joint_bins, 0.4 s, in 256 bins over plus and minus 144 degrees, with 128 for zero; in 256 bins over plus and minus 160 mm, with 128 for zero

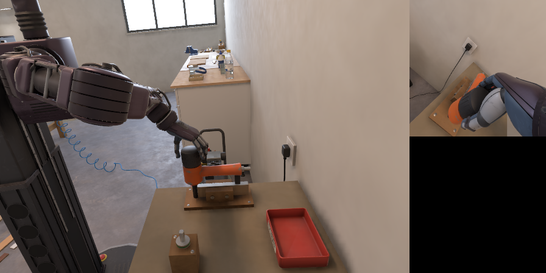R joints 87 51 -113 133 34 -79 103, 427 -144 169, -1 1 -100, 99 -15 -1, 62, tips 13 2 105, 17 77 106, 3 76 105, -11 77 102, -23 76 91. Torso joints 721. Base. Camera 398 -809 524, 11 90 -41, 98 -15 -9

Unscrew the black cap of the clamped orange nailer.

145 109 109 122 148 128 165 198 128 128 128 128 128 128 128 128 128 128 128 128 128 128 128 127 128 128 128
